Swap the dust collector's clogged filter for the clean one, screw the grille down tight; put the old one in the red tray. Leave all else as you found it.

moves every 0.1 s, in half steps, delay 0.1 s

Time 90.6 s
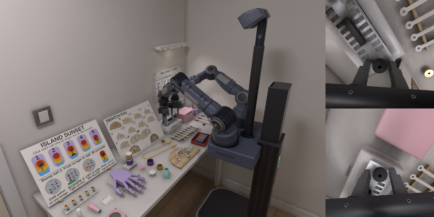C522 R520678645500600500600500493036e593589649 L498679616500600500525500403036e524580553

R502498499500500500500 L501498497
hold
hold
hold
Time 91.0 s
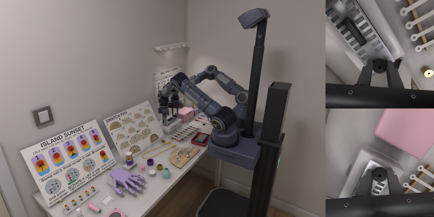C522 R520678645500600500600500493026e593589649 L498678616500600500525500403025e524580553

R501498497500508500500 L501498497500508500500
R501498497500546500500 L501498497500546500500
R501498497500588500500 L501498497500588500500
R501498497500608500500 L501498497500608500500
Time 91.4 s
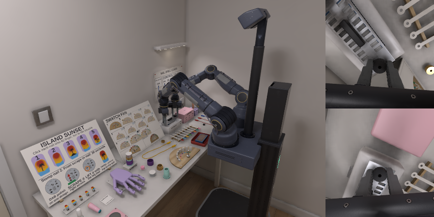C522 R521678645500600500598500479026e593588648 L498678616500600500511500401025e523580552

R501498497500612500500e489490485 L501498497499610498500
R499498498500610500500 L502500499499608498500
R499498498500610500500 L502500499500612500500
R499498498500610500500 L502500499500612500500
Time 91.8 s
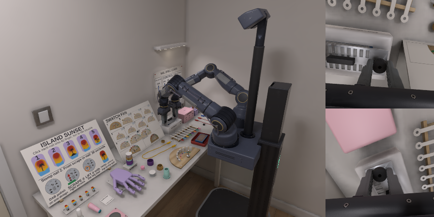C522 R521678645500600500551500414026e591585645 L498678616500600500435500424025e519583549

R499500498500610500500 L502500499500610500500e480522489
R499500498500612500500 L502500499500610500500
R500500500500612500500 L502500499500612500500
R500500500500608500500e487492482 L502500499500608500500
